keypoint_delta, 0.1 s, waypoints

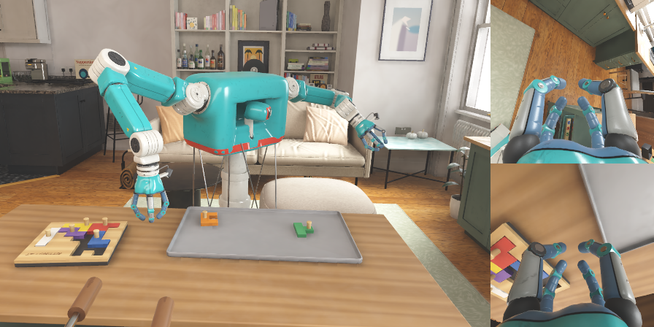R -265 451 1028, 1 100 0, 29 0 -96, 29, tips 0 -21 123, 21 0 123, 0 22 123, -21 0 123. L 572 356 1570, 64 65 -41, 61 -76 -23, 30, tips 0 22 123, 22 0 123, 0 -21 123, -21 0 123. Base. Camera 533, 0 27 96, 100 -2 0

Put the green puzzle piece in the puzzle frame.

R591502514477499492522499507t500500500i500500500m500500500r500500500 L499500499501500501500500501i500500500m500500500r500500500 B500500500
